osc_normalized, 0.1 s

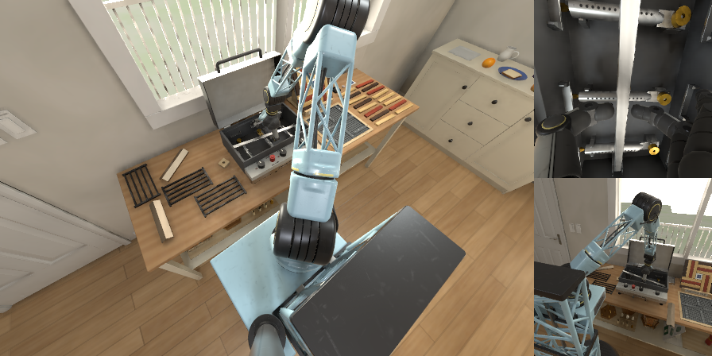R 638 -329 121, 11 5 -99, 99 -5 10, 25, tips 0 -25 157, 30 118 162, 0 22 160, -30 116 164. Base. Camera -4 162 956, 42 -32 -85, -60 -80 0

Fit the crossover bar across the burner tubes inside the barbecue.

[0.006, 0.022, 0.014, 0.057, -0.011, 0.001, 0.67, 0.000, 0.000, 0.000, 0.000, 0.000, 0.000, 0.000, 0.000, 0.000, 0.000, 0.009, -0.004, 0.000, 0.000, 0.000]
